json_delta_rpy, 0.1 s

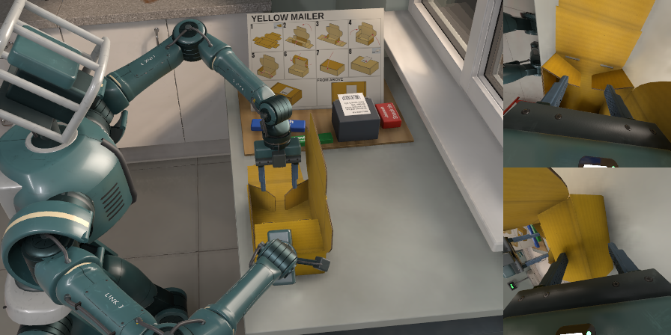R 480 -92 74, 15 67 -72, 0 -73 -68, 76. L 491 139 82, 0 -14 -99, 100 0 0, 68. Base. Camera 385 -947 1056, 3 77 -64, 100 -8 -5

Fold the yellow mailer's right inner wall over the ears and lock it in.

{"right": {"position": {"x": -0.4, "y": 4.8, "z": 0.1}, "rotation": {"roll": 0.1, "pitch": -0.4, "yaw": -0.2}}, "left": {"grip": 0.61}}
